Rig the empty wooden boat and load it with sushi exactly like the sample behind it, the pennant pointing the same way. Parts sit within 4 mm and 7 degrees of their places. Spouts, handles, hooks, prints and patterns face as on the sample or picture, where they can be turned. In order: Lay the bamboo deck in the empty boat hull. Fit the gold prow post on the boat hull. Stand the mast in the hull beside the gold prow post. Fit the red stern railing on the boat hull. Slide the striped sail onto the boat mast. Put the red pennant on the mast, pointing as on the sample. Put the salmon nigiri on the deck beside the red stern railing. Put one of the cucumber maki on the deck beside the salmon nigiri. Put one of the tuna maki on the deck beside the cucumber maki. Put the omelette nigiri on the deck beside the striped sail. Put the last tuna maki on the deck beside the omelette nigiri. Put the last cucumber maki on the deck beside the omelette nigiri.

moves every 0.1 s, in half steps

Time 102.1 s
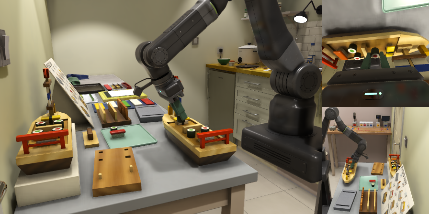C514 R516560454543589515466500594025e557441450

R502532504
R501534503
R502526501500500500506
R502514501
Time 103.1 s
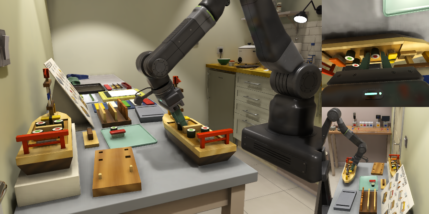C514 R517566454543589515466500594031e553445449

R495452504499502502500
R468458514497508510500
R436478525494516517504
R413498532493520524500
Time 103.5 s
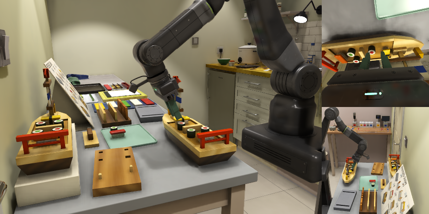C514 R510559457537592511472500596031e556442453

R407510535493522526500
R406516537495522527500
R405516538495522527500
R405518538498524527500
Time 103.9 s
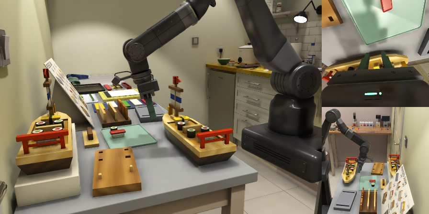C514 R489562465520598502488500599035e549446459

R403518537500524528500
R404516536500522528500
R405516538500522528500
R406520539501522529500
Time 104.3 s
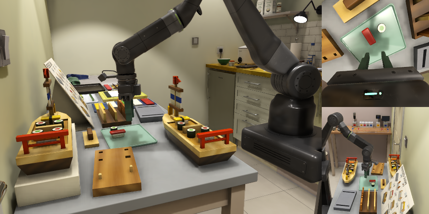C514 R468566473501600500506500600035e541451463

R413524536502522527500
R437524523502516520500
R464522513502508513500
R487512506
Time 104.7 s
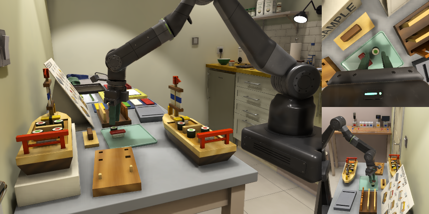C514 R454571479487599502517500598035e535457465

R499504502
hold
hold
R503512499
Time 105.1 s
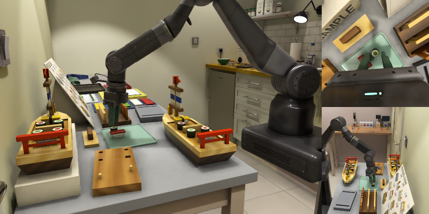C514 R453572479486599502517500598035e535458465

R503526499
R503530499
R501522498
R503512499
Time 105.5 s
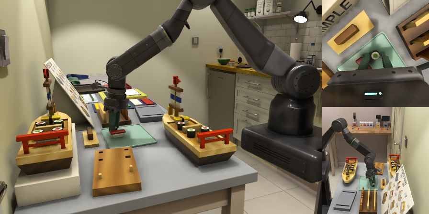C514 R453578479486599502517500598035e532460465

hold
R502498501
R502498501500502500489
hold
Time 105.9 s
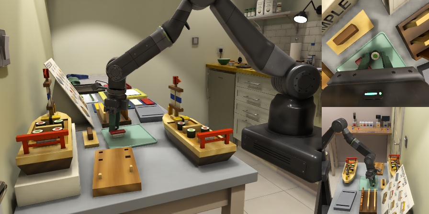C514 R453578479486599503518500598035e532461465

hold
hold
hold
hold
R502496501
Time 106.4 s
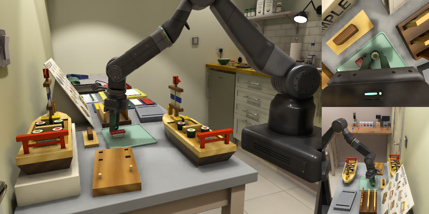C514 R453578479486599503518500598025e532461465

R502484501
R504470498
R517454487500506500500
R537444473500516500500
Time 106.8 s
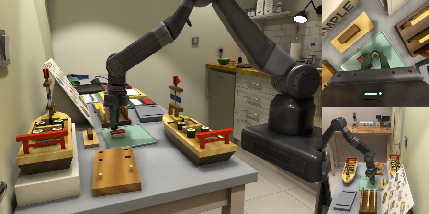C514 R455572478486599503520500598025e535457464

R558448458500526500500
R575462445500534500500
R584474438500538500500
R584478438500538500500
